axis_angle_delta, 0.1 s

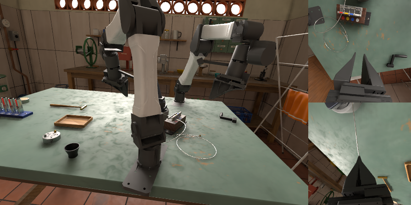R -155 -17 96, -5 38 -92, -12 -92 -37, 0. L 220 -27 146, -18 -10 -98, 33 93 -16, 22. Camera 163 -642 301, -26 91 -32, 95 29 6

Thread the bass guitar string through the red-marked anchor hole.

right position: -4.7 0.8 0.0; rotation: -0.18 0.84 0.52 2.8
left position: 0.0 0.0 0.0
